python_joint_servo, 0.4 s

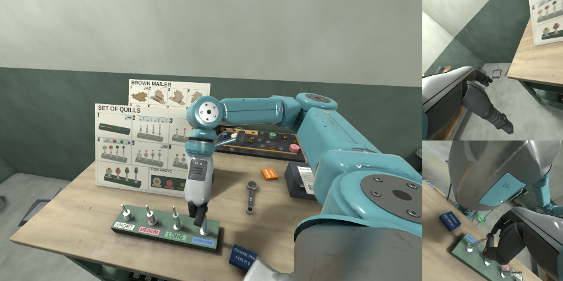R joints 92 66 -76 130 123 -78 -62, 311 -192 960, 0 0 -100, -55 83 0, 6, tips 17 31 107, 18 61 108, 6 44 66. L joints 64 41 -30 122 46 -109 45, 516 236 1001, 0 0 -100, -100 0 0, 96, tips 15 12 123, 21 -106 124, 4 -106 125. Torso joints 240. Base. Head -46 36. Camera 157 -63 1309, 56 -58 -59, -72 -70 0
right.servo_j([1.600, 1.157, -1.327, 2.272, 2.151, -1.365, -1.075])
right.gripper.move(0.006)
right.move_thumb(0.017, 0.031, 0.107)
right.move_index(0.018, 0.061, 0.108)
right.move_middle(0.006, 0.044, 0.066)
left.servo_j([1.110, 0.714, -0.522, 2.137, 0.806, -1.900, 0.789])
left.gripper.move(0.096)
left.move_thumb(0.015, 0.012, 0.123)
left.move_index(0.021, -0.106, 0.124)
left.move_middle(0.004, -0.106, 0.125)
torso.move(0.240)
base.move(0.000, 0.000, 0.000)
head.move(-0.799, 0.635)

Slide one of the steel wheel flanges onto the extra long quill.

right.servo_j([1.575, 1.159, -1.339, 2.274, 2.124, -1.349, -1.088])
right.gripper.move(0.000)
right.move_thumb(0.017, 0.033, 0.106)
right.move_index(0.019, 0.056, 0.106)
right.move_middle(0.006, 0.044, 0.067)
head.move(-0.796, 0.635)
